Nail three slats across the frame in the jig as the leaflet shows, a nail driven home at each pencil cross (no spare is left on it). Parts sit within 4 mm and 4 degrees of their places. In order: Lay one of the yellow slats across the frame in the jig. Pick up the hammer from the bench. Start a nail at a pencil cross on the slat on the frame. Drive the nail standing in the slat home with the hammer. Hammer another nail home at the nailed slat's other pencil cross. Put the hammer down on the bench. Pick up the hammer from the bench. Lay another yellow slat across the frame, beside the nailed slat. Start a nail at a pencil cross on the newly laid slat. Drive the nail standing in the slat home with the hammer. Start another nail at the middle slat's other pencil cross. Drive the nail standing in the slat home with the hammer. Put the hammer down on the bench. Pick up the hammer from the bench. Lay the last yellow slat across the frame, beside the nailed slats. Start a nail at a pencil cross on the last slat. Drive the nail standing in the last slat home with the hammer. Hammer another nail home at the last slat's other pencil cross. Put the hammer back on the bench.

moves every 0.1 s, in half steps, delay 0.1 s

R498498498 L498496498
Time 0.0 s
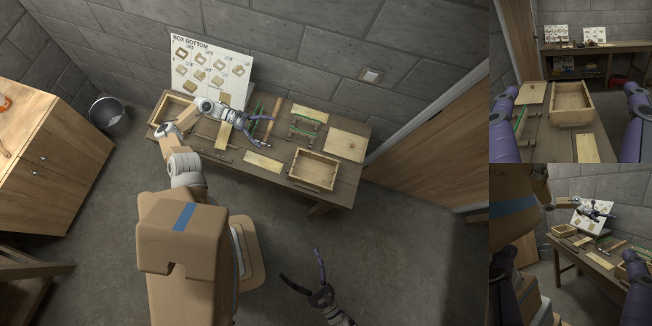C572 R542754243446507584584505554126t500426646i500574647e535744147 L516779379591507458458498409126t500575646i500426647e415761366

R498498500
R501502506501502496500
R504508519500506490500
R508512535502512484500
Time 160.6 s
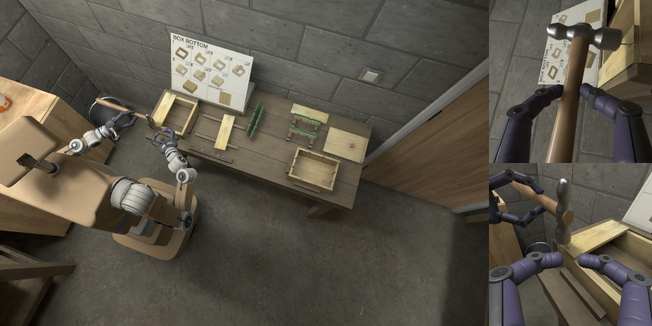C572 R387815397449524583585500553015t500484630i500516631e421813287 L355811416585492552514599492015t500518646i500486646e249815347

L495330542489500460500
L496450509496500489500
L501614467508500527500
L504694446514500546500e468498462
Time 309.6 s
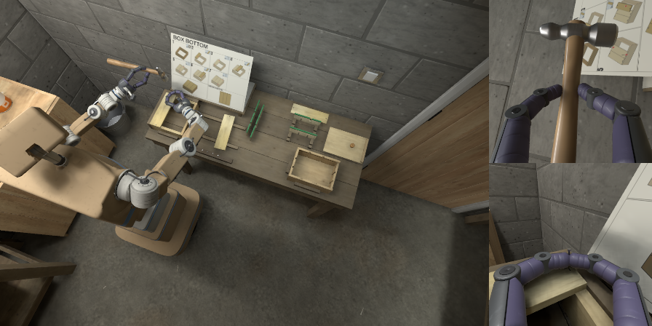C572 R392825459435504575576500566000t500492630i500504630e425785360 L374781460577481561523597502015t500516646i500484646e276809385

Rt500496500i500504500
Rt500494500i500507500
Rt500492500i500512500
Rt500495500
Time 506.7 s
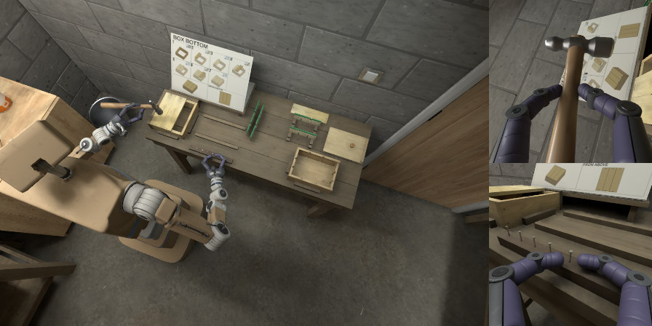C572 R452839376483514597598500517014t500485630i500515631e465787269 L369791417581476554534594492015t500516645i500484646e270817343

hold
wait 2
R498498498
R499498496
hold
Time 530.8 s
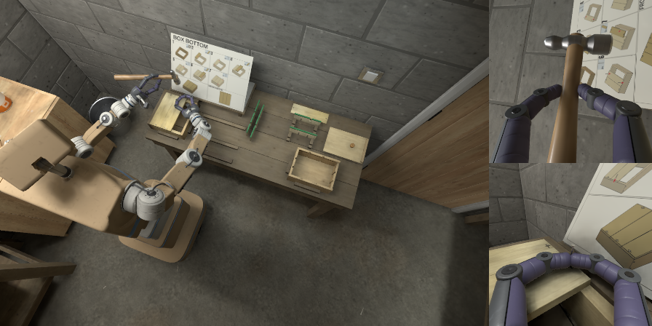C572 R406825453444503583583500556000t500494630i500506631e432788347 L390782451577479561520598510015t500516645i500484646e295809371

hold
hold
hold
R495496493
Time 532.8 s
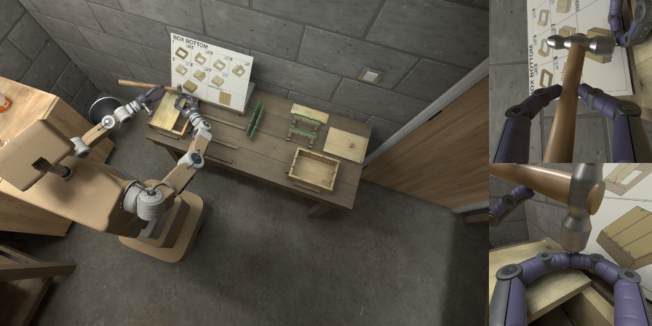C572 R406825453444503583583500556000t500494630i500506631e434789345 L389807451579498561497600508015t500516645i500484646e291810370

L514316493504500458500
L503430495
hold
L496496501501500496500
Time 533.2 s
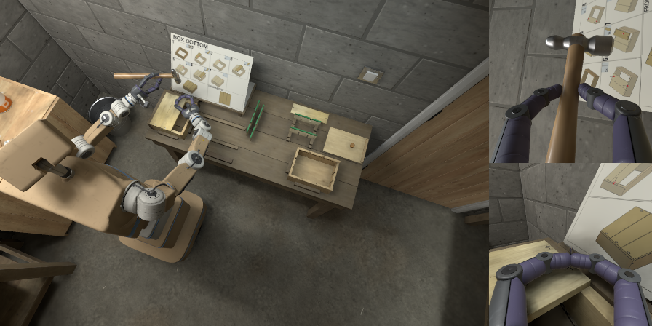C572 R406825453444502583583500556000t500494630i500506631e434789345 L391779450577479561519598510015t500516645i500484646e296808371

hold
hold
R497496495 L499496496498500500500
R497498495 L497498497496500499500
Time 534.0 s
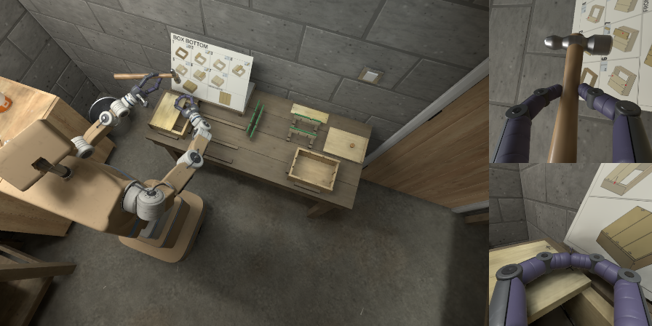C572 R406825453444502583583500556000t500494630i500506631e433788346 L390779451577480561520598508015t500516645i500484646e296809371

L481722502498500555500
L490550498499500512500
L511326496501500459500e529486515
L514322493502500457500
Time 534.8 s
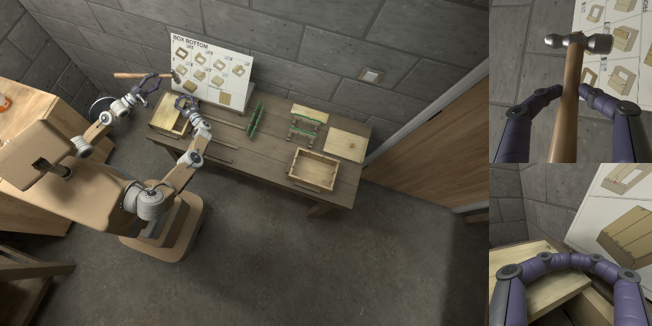C572 R406825453444503583583500556000t500494630i500506630e433788346 L390779451577480561519598508015t500517646i500484646e295808372

hold
hold
L498498498499502496500
L496502499497502493500
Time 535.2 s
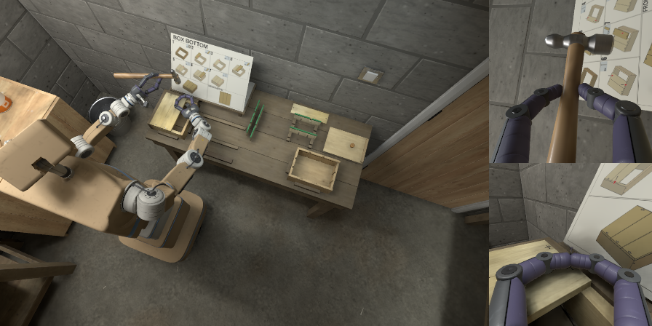C572 R406825453444502583583500556000t500494630i500506630e433788346 L390779451577480561519598508015t500517646i500484646e295808371

hold
hold
hold
L490630500499500533500
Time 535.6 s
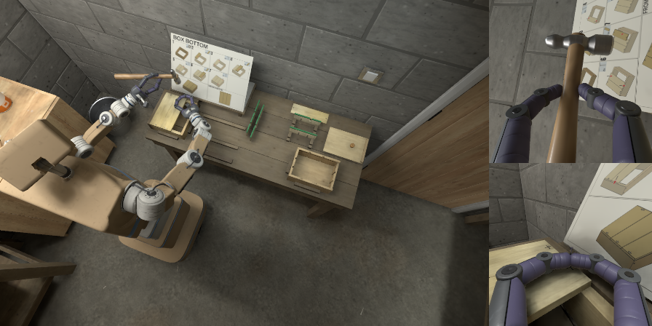C572 R406825453444503583583500556000t500494630i500506630e433788346 L390780451577479561522597506015t500517646i500484646e295809371

L482722500498500555500
L490560500499500514500t500472484i500536478
L511326496501500459500
L512320492501500459500
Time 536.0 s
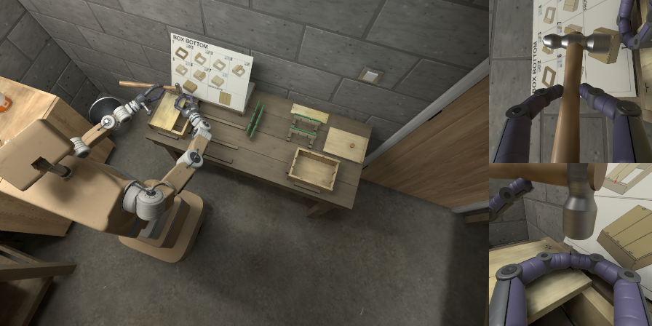C572 R406825453444503583583500556000t500494630i500506630e433789346 L389796451579489561509599506016t500516645i500484646e291810370

L503432495502500484500
hold
hold
L497496497500500498500t500474487i500538476
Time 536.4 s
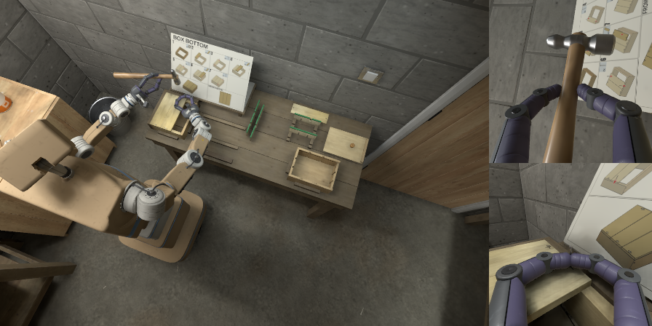C572 R406825453444503583583500556000t500494630i500506630e433788346 L390780451577479561521598507015t500515644i500483647e296809371

hold
L498496498
L502502498505500497500
R497496495 L504506499510500494500
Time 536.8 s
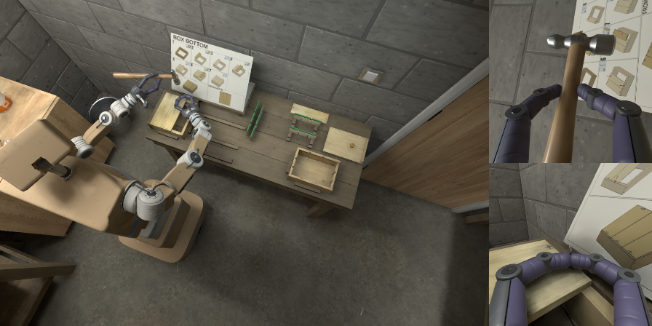C572 R406825453444503583583500556000t500494630i500506631e433789346 L390780451577479561521597507015t500515645i500483647e295809371

hold
hold
R499496494 L498496498502500498500
hold
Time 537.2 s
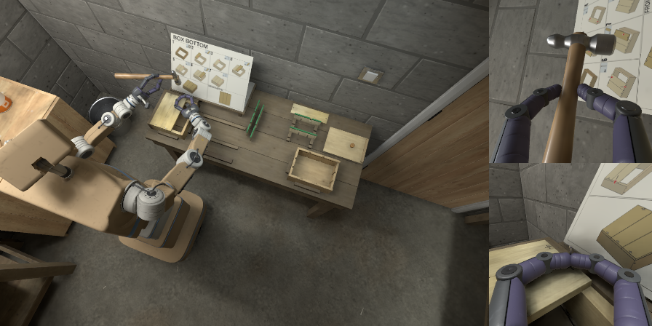C572 R406825453444502583583500556000t500494630i500506630e433788346 L391781451576475560523597511015t500515645i500483647e296809371

hold
L487630501497500532500
L477722503495500556500
L488558499499500514500
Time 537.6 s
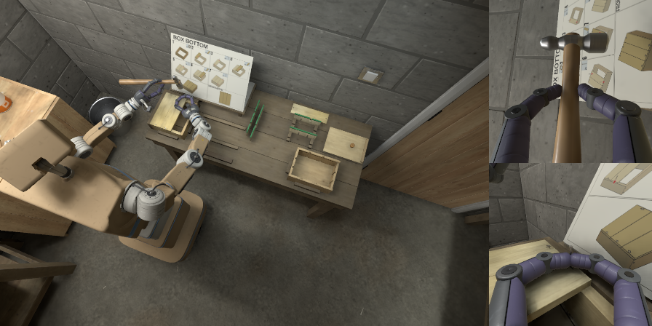C572 R406825453444502583583500556000t500494630i500506630e433788346 L389801451579488560507599510015t500516645i500485646e294809371

R497496495 L513324495504500458500
L516324493503500460500t500471485i500535480
L505422495500500482500
hold
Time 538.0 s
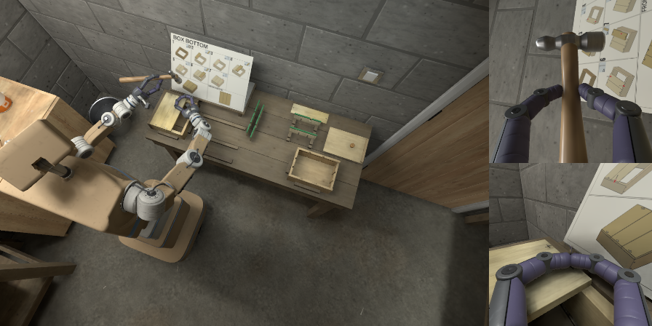C572 R406825453444502583583500556000t500494630i500506630e433788346 L391781451577475559523597511015t500517645i500485645e296809371

Li500537478
hold
hold
L472506524490502490500
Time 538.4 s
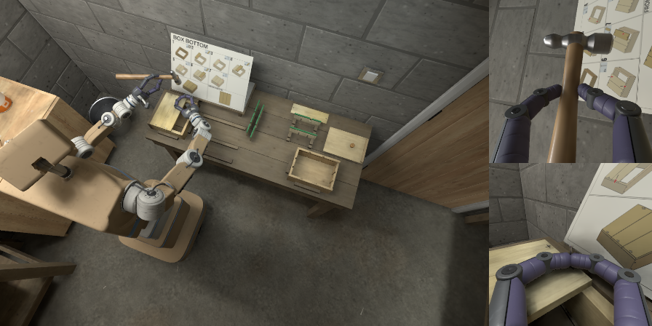C572 R406825453444503583583500556000t500494630i500506630e433788346 L391781451576475560523597511015t500516645i500484646e296809371

L450516546481502483500
R497496495 L459510536486502489500
L483500512495500495500
hold
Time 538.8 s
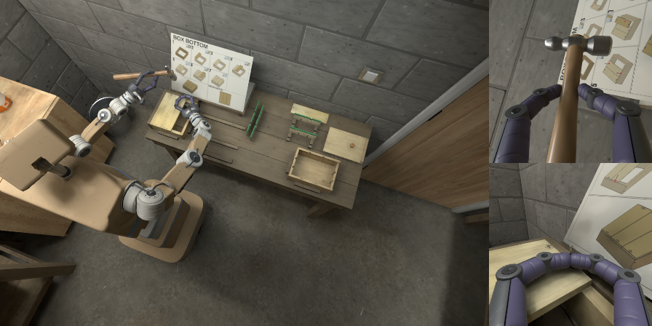C572 R406825453444503583583500556000t500494630i500506630e433788347 L383784458575475561530595502015t500516645i500484646e293808373

hold
hold
L513624468499500531500
L520710447498500553500
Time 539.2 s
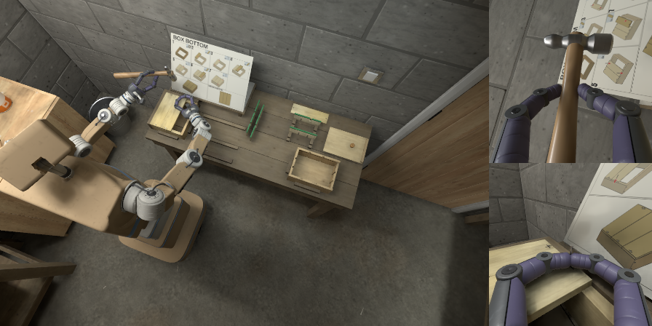C572 R406825453444503583583500556000t500494630i500506630e432788347 L384786457575476561529596502015t500515645i500483646e293809373

L502556484499500514500
L484336535501500461500t500475486i500539476
L483330537501500459500
L491426512
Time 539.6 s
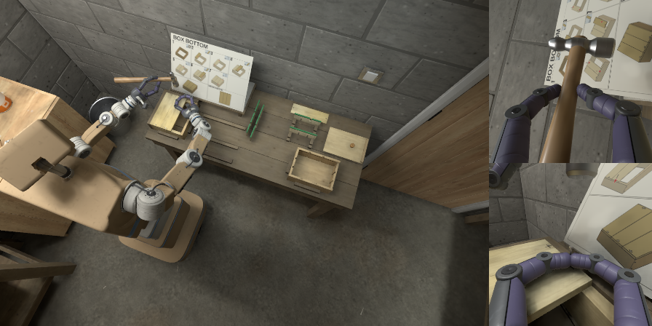C572 R406825453444503583583500556000t500494630i500506630e432788347 L384787457576477561527596502015t500515645i500483647e292810371

L497490497501500496500
hold
L498496498
hold
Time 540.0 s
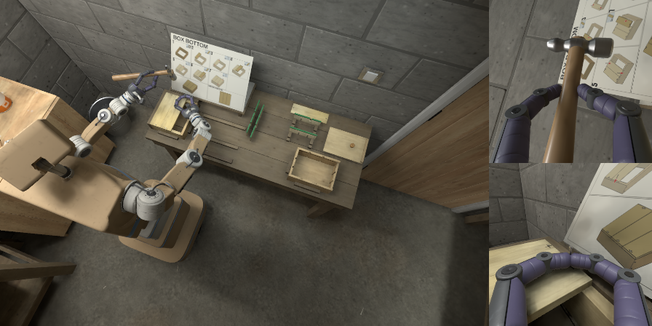C572 R406825453444503583583500556000t500494630i500506630e432788347 L384784457575475561530595501015t500515645i500484646e293809372

L499496496502500498500
L499498487507500495500
L497500479513500495500
L498500483
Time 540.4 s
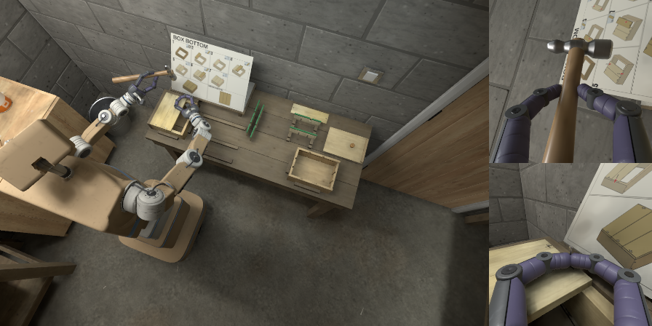C572 R406825453444503583583500556000t500494630i500506630e432788347 L384785456575472560531595505015t500515645i500484646e293809372

L497498493505498497500
hold
L500494498500500498500
L501514494499500504500
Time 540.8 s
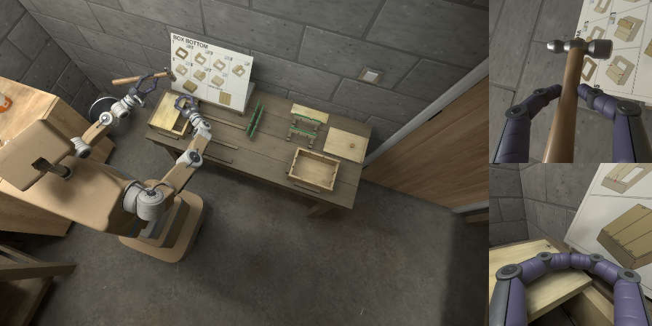C572 R406825453444503583583500556000t500494630i500506630e432788347 L383785455574469560532594508015t500515645i500484646e293810370

L515622471495500530500
L523698454493500550500
L503536488498500510500
L480338532505500460500e509484533
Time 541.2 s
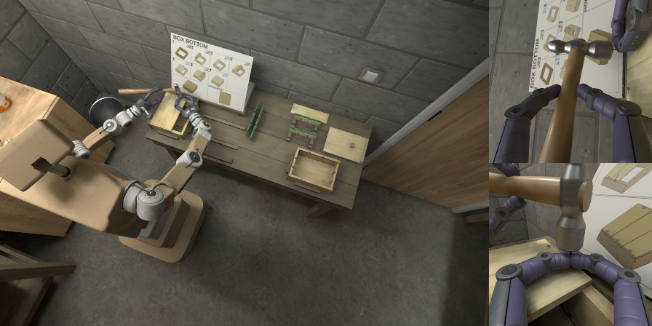C572 R406826453444503583583500556000t500494630i500506630e432788347 L386811449579488560512599505015t500516645i500484646e291812367

L479328536507502459500t500471485i500534480e510480537
L489428512i500537477
L496486499501500496500
hold
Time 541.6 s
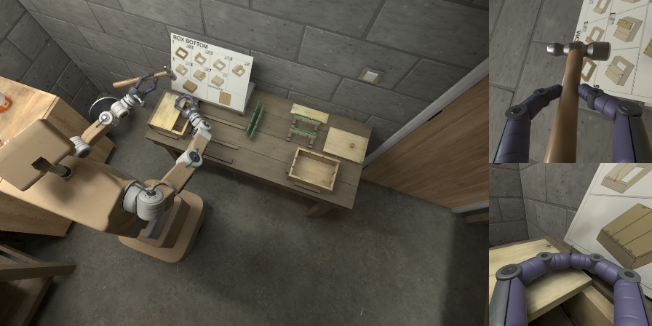C572 R406826453444503583583500556000t500494630i500506630e432788347 L383785455575470559532594508015t500516644i500484646e292809371

hold
hold
L502524490498500508500
L506552485496498518500
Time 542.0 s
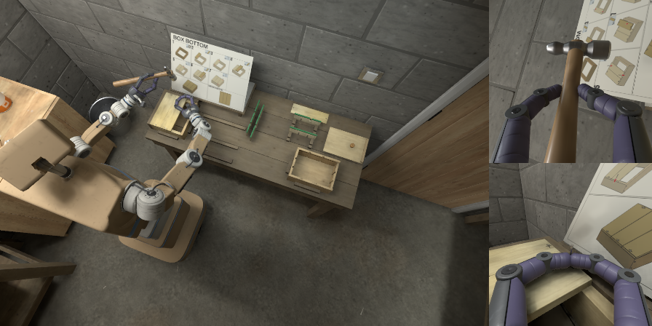C572 R406826453444503583583500556000t500494630i500506630e432788347 L383785455575470560532594508015t500516644i500484646e292809371

L506566481495498521500
L506558483497500520500
L505534489499500512500
L501510496499500504500t500474487
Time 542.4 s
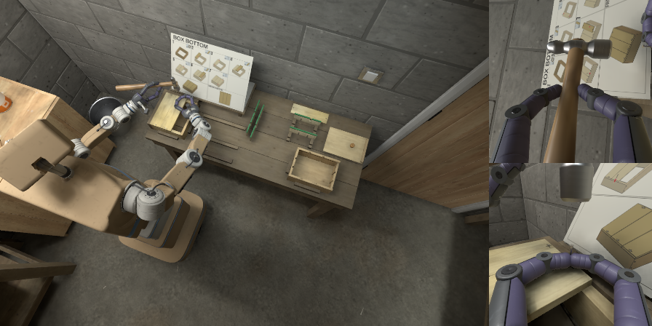C572 R406826453444503583583500556000t500494630i500506630e432788347 L385800451578484561516599505015t500516644i500484646e290811368

hold
hold
hold
hold
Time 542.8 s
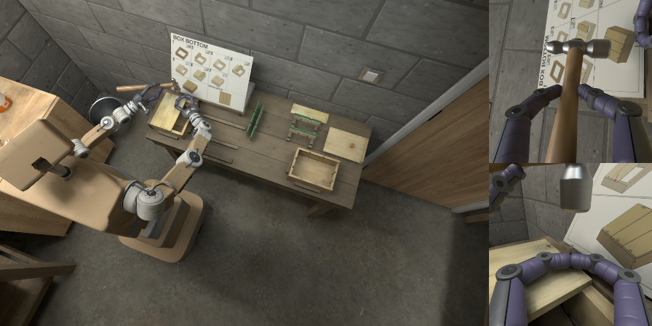C572 R406826453444503583583500556000t500494630i500506630e432788347 L385800451578485561516599505015t500516644i500484646e290811368

L498492498
hold
hold
hold
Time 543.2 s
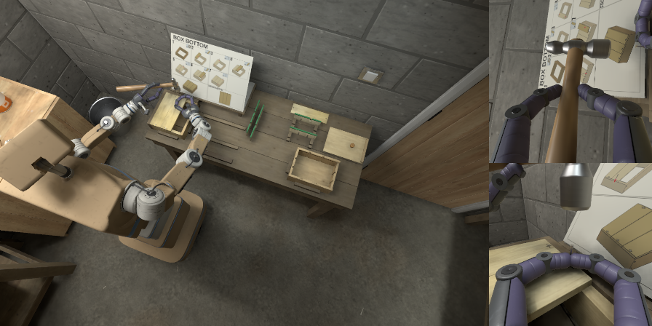C572 R406826453444503583583500556000t500494630i500506630e432788347 L385800451578485561516599505015t500516644i500484646e290811368

hold
R495496493
hold
hold
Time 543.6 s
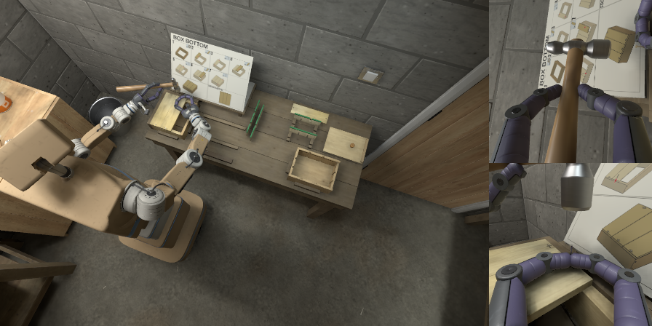C572 R406826453444503583583500556000t500494630i500506630e432788346 L385800451578485561516599505015t500516644i500484646e290811368

hold
L500464492502500492500
L499432487506500485500
L499420485506500481500
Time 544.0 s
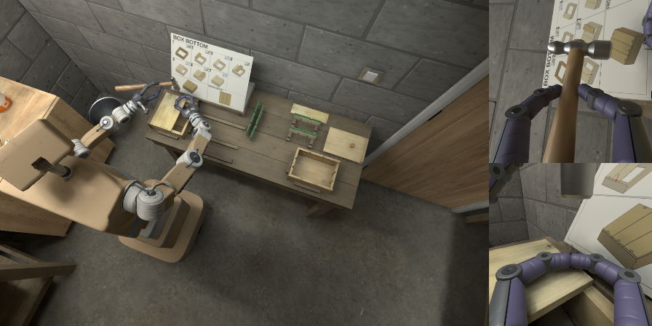C572 R406826453444503583583500556000t500494630i500506630e433788346 L385795450577482561519598506015t500516644i500484646e290811368

L499428487506500483500
L498452491505500489500
hold
hold
